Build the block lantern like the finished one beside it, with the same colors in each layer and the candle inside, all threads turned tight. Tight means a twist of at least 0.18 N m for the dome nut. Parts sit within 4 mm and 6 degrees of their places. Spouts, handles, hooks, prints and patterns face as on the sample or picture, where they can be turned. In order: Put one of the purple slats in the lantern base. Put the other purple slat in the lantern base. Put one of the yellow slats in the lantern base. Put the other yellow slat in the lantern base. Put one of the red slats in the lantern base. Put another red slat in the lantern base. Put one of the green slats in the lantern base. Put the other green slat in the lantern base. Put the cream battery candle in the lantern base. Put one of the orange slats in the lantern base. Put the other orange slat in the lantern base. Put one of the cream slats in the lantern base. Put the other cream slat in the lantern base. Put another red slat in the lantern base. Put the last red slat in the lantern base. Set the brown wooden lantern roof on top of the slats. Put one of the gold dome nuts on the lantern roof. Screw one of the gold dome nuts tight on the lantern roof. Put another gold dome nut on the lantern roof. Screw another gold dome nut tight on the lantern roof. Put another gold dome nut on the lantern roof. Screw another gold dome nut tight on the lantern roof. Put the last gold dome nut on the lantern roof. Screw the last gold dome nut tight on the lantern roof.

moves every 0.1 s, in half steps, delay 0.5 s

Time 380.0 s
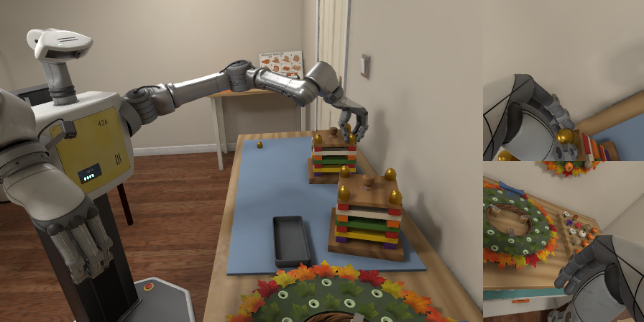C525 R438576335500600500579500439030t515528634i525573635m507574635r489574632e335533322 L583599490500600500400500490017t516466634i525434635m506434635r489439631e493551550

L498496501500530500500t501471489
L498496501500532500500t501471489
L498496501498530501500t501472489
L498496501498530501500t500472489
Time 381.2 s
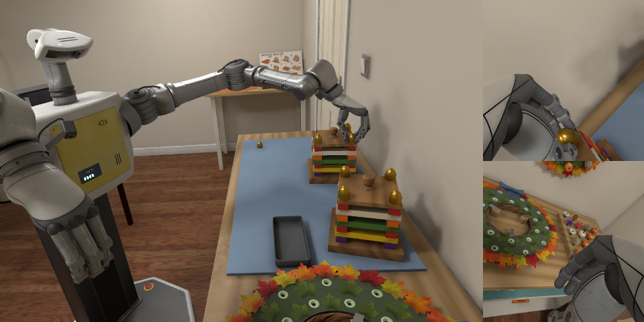C525 R439576335500600500579500439030t515528634i525573635m507574635r489574632e336533322 L584599490501600500406500533017t516466634i526433636m506434635r489439631e490551556

L497498497500512500500t500472489
L497498497500528500500t500472489
L497498497500540500500t500472489
L497498497500542500500t500471489
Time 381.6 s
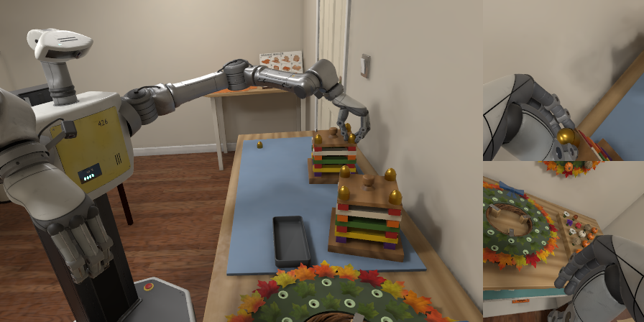C525 R439576335500600500579500439030t515528634i525573635m507574635r489574632e336533322 L584599490500600500406500535017t516466634i526433636m506434635r489439631e490551556

L497498497500542500500t500471489
L496498495501542502500t499471488
L496496495501530502500t499471488
L496496495498514501500t499471488i497520492
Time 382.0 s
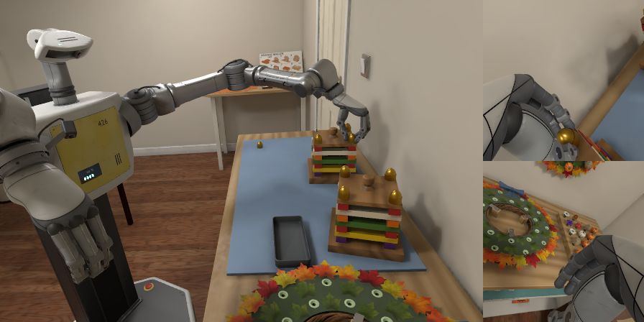C525 R439576335500600500579500439030t515528634i525573635m507574635r489574632e336533322 L584599490500600500410500543017t516466634i526433636m506434635r489439631e490551556

L495498498498506501500t499471488
Lt499470488m500507496
L494496496t499470488
Lt499470488i496521492
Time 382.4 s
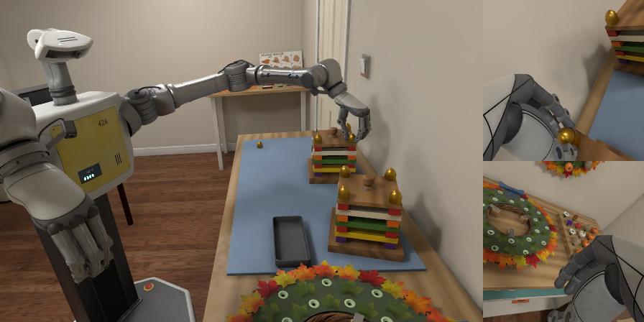C525 R439576335500600500579500439030t515528634i525573635m507574635r489574632e336533322 L584599490500600500426500568017t516466634i526433636m506434635r489439631e491553555

L494496496500508500500t499470488
L494496496500520500500t499470488m501508497
L494496496501526502500t499470488
L494498496501526502500t499469488i496524491m501508497r500501500
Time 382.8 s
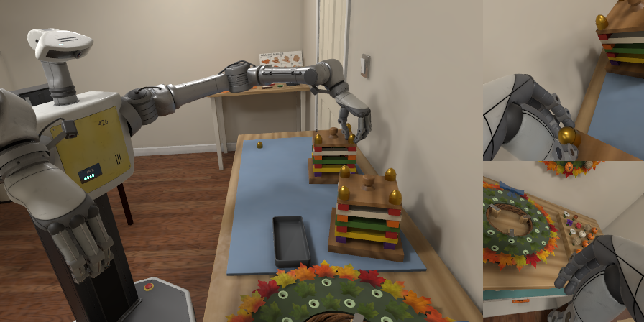C525 R439576335500600500579500439030t515528634i525573635m507574635r489574632e335533322 L584599490500600499430501572017t516466634i526432636m506435635r489439631e491553554

L492498495500518500500t499469488r500502500
L490498497500510500500t499470488
Lt498472489i496524491m500506498
Lt498474490i496523491
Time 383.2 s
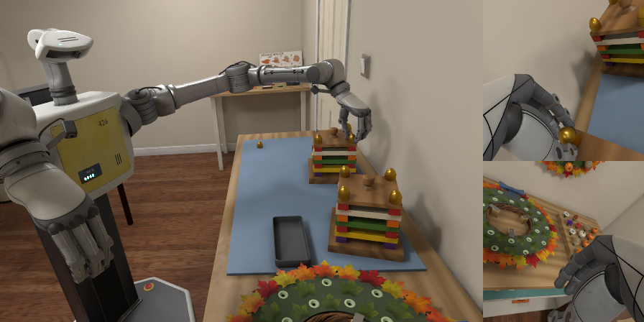C525 R439576335500600500579500439030t515528634i525573635m507574635r489574632e335533322 L584599490501600499437501578016t516466634i526432636m506436635r489439631e492554553

L496496499500500500500t498475490m500505497
Lt498474490
Lt497474490
Lt497474491i498523492
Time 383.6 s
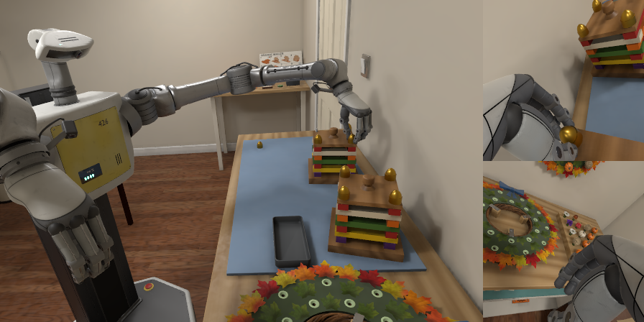C525 R439576335500600500579500439030t515528634i525573635m507574635r489574632e335532322 L584599490501600499446501584015t516465634i526431636m506437635r489441631e493555551

Lt497474491m501505498
Lt498487496i499512497m500502499
Lt500500499i499500500m499500500
Lt500501500i499499500m500499500r500499500
hold
Lt500501500i499500500m500499500r500498500
Li499499499m500499499r500498500
Lt499504499i499496499m500495499r500495500
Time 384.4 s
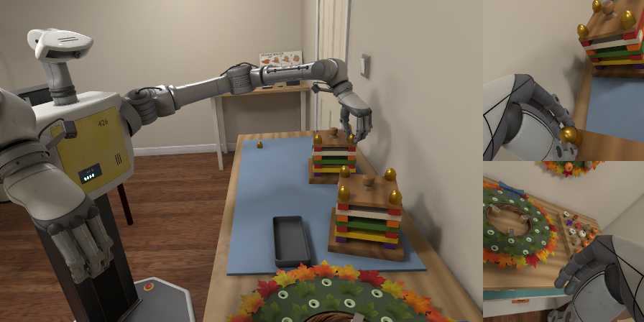C525 R439576335500600500579500439030t515528634i525573635m507574635r489574632e335532322 L584599490501600499446501584016t516465634i526431637m506437635r489441631e493555551

Lt499507500i500493499m500489500r500491500
Lm501487500r500485500
Li501498500m500493501r500490500
Lm500499500r500493500
Lr500498500
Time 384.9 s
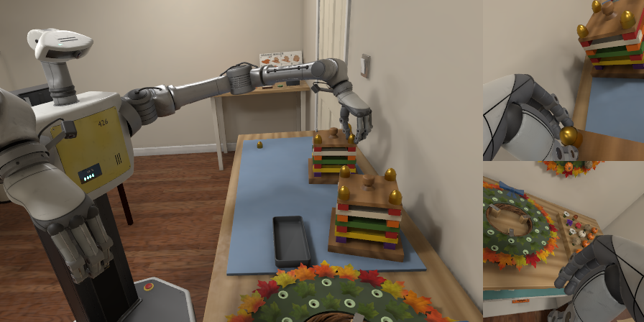C525 R439576335500600500579500439030t515528634i525573635m507574635r489574632e335533322 L584599490501600499446501584021t515468634i524428636m506434635r489438631e493555551

hold
hold
hold
hold
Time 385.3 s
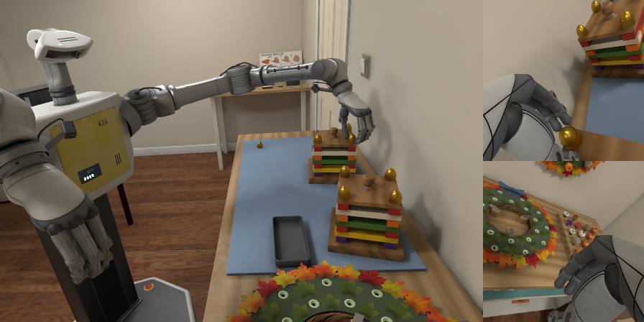C525 R439576335500600500579500439030t515528634i525573635m507574635r489574632e335533322 L584599490501600499446501584037t514475634i525422636m506422635r489424631e493555551

L498498501
L498498501501500502500
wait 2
L498496501
hold
L496490501
L494478500
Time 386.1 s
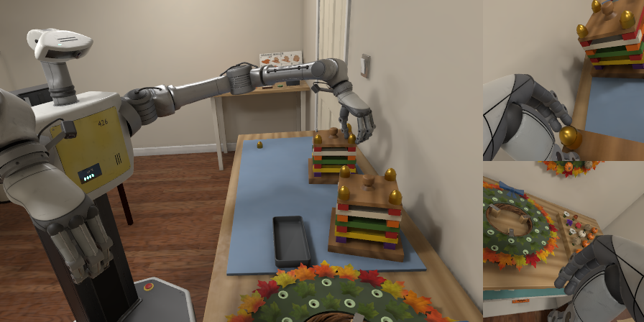C525 R439576335500600500579500439030t515528634i525573635m507574635r489574632e335533322 L584599490500600499446500584036t514475634i525423636m506423635r489423631e493555550

L489458506t500501500r500499500
L482438515502498499500
L467440538500490500500
L447460564500480500500
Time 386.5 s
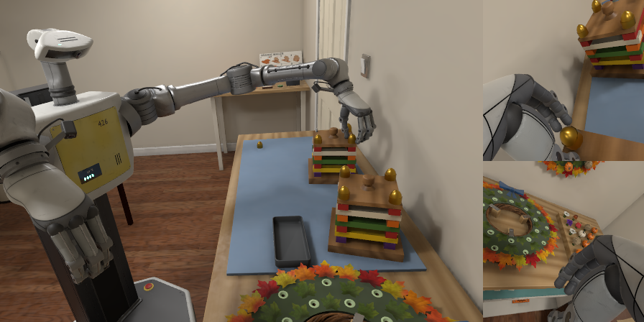C525 R439576335500600500579500439030t515528634i525573635m507574635r489574632e335533322 L584599490500600500446500584036t514475634i525423636m506423635r489423631e493555550

L432482582500472500500e437472602
L428496588498466501500
L427504586498464501500
L429510581501464502500
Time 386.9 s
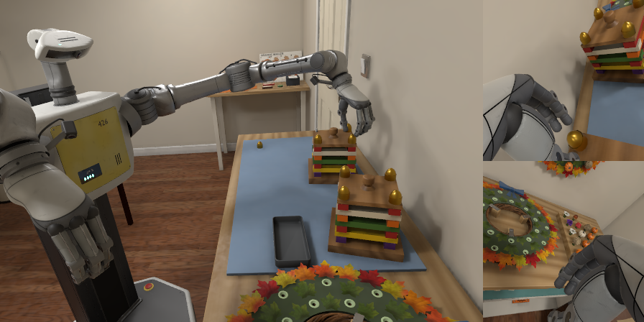C525 R439577335500600500579500439030t515528634i525573635m507574635r489574632e335532322 L582589492500600500445500583037t514476634i525423636m506423635r489422632e490550555

L432512578501464502500
L436514576499462503500
L436516576499462503500
L439518573500464500500
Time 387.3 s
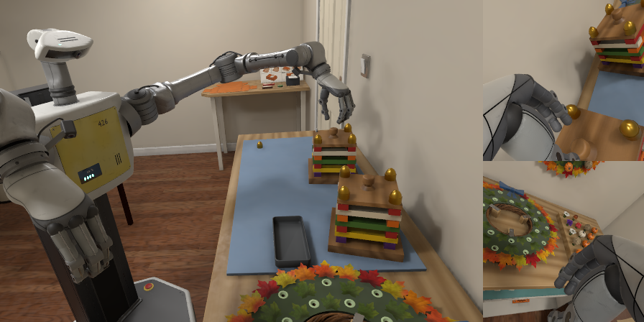C525 R438576335500600500579500439030t515528634i525573635m507574635r489574632e335533322 L570586507501600500430501571037t514476634i525423636m506423635r489422632e479545573

L440518571500464500500
L440520569501462502500
L440524569501462502500
L440524569500462500500
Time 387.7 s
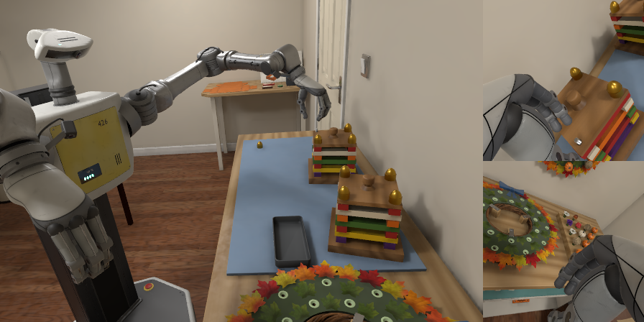C525 R439576335500600500579500439030t515528634i525573635m507574635r489574632e336533322 L554589526500600500411500546037t514476634i525423636m506423635r489422632e456539591

L439528571500462500500e438480516
L439530573501462502500e443482512
L439534573501462502500e445480507
L437538574501462502500
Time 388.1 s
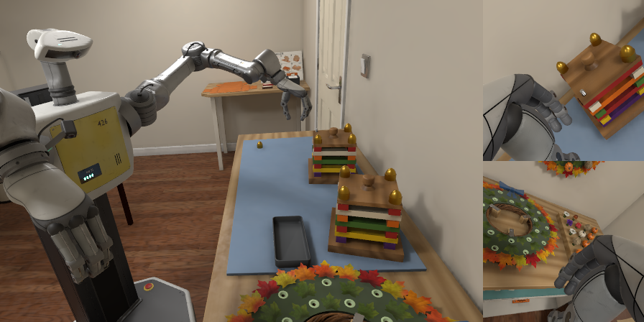C525 R439576335500600500579500439030t515528634i525573635m507574635r489574632e336533322 L541594542500600500402500519037t514476634i525423636m506423635r489422632e440532598

L437544574500464500500
L439550573500466500500
L445556565501470502500
L454560555501474502500
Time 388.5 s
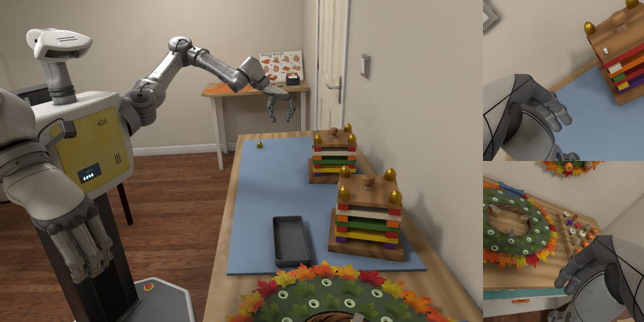C525 R438576335500600500579500439030t515528634i525573635m507574635r489574632e336532322 L530599555501600500400501494037t514476634i525423636m506423635r489422632e429529600

L467558538500482500500
L482544519500490500500
L492528507
hold
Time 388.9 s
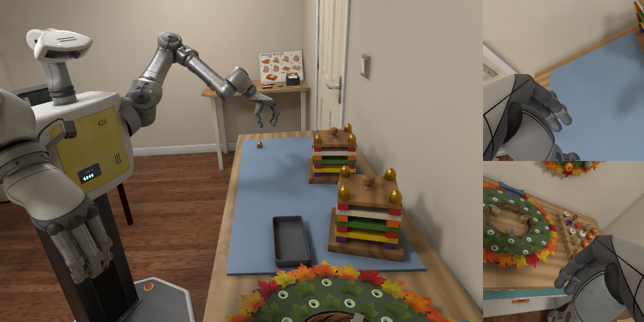C525 R438576335500600500579500439030t515528634i525573635m507574635r489574632e336533322 L517609571501600500405500468037t514476634i525423636m506423635r489422632e418524601

hold
hold
L496498501
L496504501
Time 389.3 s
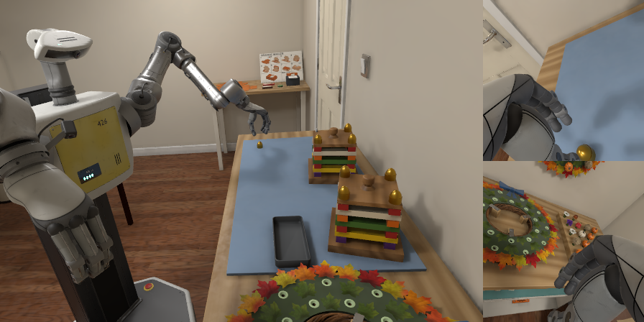C525 R439576335500600500579500439030t515528634i525573635m507574635r489574632e336533322 L509622580500600500411500454037t514476634i525423636m506423635r489422632e417525601

L496516501
L496526501
L498530501
L497530499
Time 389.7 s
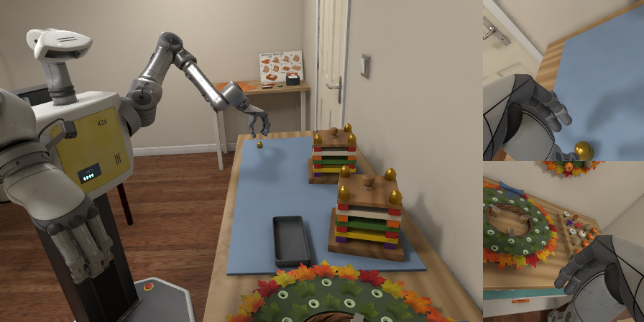C525 R439576335500600500579500439030t515528634i525573635m507574635r489574632e336533322 L509623580500600500411500454037t514476634i525423636m506423635r489422632e418525601

L496528499
L496526499t500497500i500505499m500503500r500504500
L498524501t501494500i500508499m500506500r500507500
L498516501t501491500i500511500m500509500r500510500
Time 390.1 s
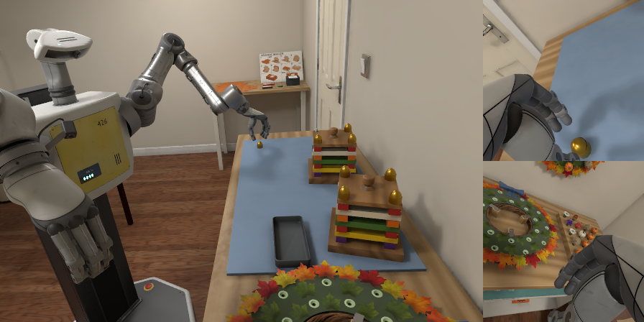C525 R439576335500600500579500439030t515528634i525573635m507574635r489574632e336533322 L509628580500600500411500454037t514476634i525423636m506423635r489422632e420526601

Lt501491500i500504500m500506500r500506500
Lt500497500m500504500r500505500
Lt500499499i499503499m500499500r500504500
Lt500494498i499508498m500501499r500505500
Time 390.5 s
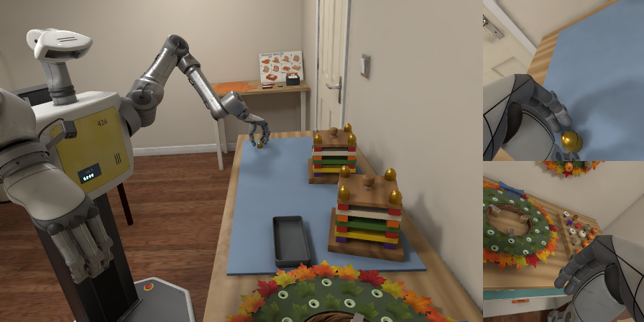C525 R439576335500600500579500439030t515528634i525573635m507574635r489574632e336533322 L509633580500600500411500454033t514474634i525426635m506425635r489424632e423528601

Lt501489497i499510498m500502499
Lt500492498i499506499
L498490501t500491498i499507499
L500476500t500490498i499508498m500502500e486500503
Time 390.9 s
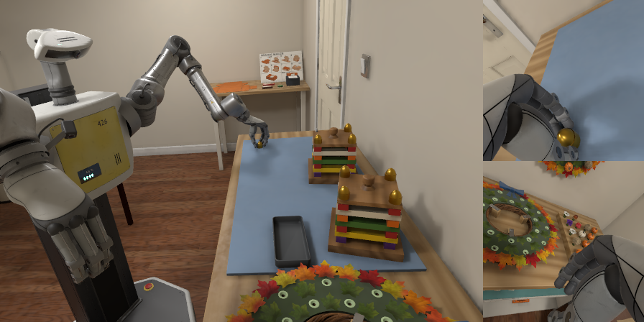C525 R439576335500600500579500439030t515528634i525573635m507574635r489574632e336533322 L509635580500600500411500454021t515468634i525430635m506432635r489433632e424529602

L505458492500496500500t500489497
L516438479500490500500t501488497i499510497m500504499r500502500
L529428464500486500500t501487497i498510497
L543428448500480500500t501485496i498511496m500505498
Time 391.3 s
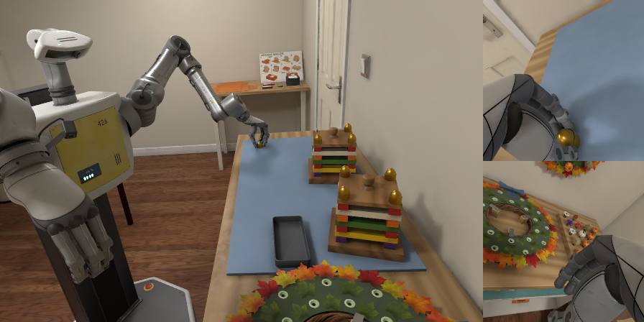C525 R439576335500600500579500439030t515528634i525573635m507574635r489574632e336533322 L509634580500600500411500454020t516468634i525432636m506432635r489437632e424528601

L551434437500476500500t501484495i498512496m500505498
L558438432502472499500t501484495
L561442429502470499500t501483495
L561448427500470500500t501484495
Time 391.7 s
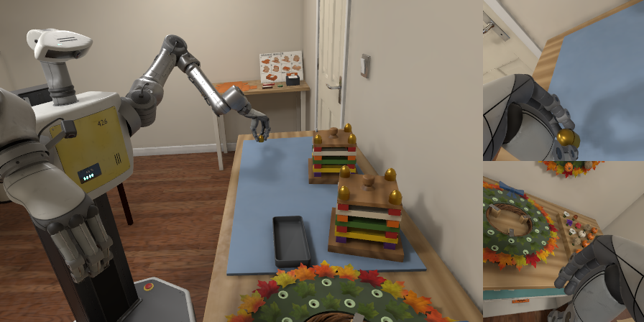C525 R438576335500600500579500439030t515528634i525573635m507574635r489574632e336533322 L513623576500600500414500449019t516467634i526433636m506433635r489439632e422528601

L563450426500468500500t501484495
L563452426500468500500t501484495
L564454426502468499500t501484495
L564456424502470499500t501484495m500505498e608524423
